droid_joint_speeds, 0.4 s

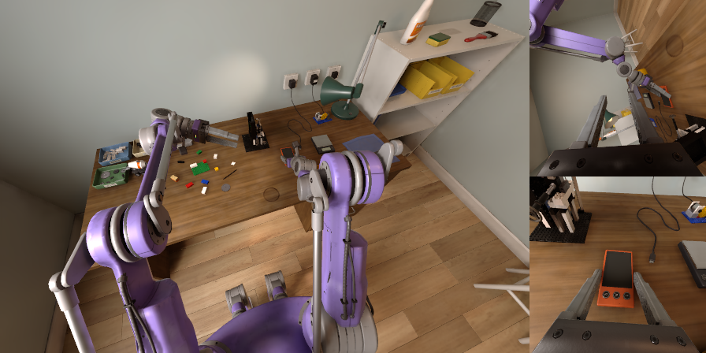R joints 16 33 145 14 31 165, 567 -336 14, 76 -12 -64, -15 -99 0, 59. L joints -4 41 95 70 107 -26, 506 -74 271, -41 -87 -26, 28 16 -95, 40. Torso joints 249. Camera 26 -23 762, 52 -18 -83, -32 -95 0

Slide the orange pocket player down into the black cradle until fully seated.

[0.00, -0.06, -0.05, -0.01, 0.00, 0.01, 0.38, 0.00, 0.00, 0.00, 0.00, 0.00, -0.01, 0.55, 0.000]
